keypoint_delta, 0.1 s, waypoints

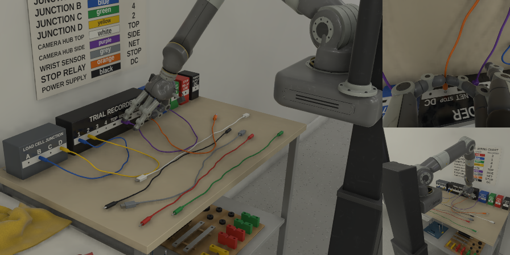R -132 711 1720, -36 93 7, -61 -17 -77, 0, tips 0 -14 159, 30 97 176, 0 8 162, -30 95 177. Base. Camera 761, 1 40 92, 100 -3 0

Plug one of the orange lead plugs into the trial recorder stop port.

R498501501497499502497499502t500505497i500500500m500491495r500500500 B501500500
